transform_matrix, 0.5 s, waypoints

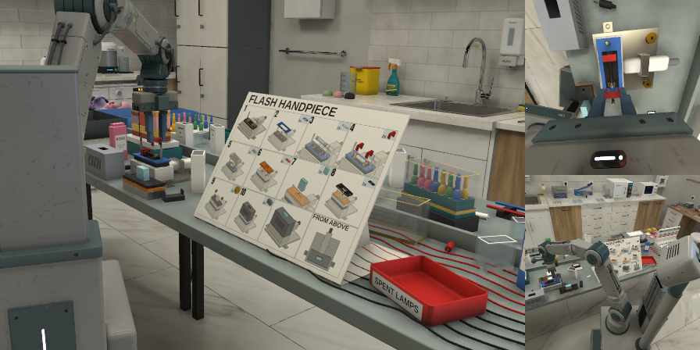R 497 -265 120, -1 0 -100, 35 -94 0, 25. Base. Camera -893 -50 384, 91 -34 -25, -34 -94 2
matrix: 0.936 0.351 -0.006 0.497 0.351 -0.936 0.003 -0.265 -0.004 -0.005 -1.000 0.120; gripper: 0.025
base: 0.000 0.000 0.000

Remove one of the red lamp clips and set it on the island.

matrix: 0.933 0.359 -0.005 0.484 0.359 -0.933 0.006 -0.366 -0.002 -0.008 -1.000 0.167; gripper: 0.013
